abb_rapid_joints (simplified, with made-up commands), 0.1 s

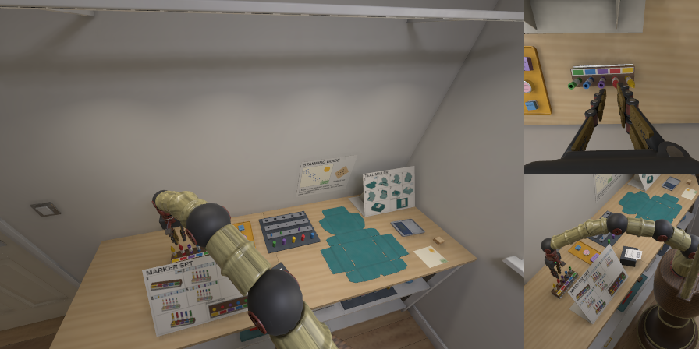R joints -26 53 14 53 0 59 31, 741 352 174, 1 1 -100, 8 100 1, 23. Torso joints 360. Base. Camera 63 168 1015, 75 -29 -60, -35 -94 1
MoveAbsJ [-26.1,53.1,13.7,52.6,0.2,59.5,30.8], v10, fine, tool0;
g_MoveTo 22.7;
Set_torso [359.9];
Set_base [0.0,0.0,0.0];

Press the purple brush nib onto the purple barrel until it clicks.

MoveAbsJ [-23.3,48.7,16.1,57.5,0.3,56.9,27.9], v300, fine, tool0;
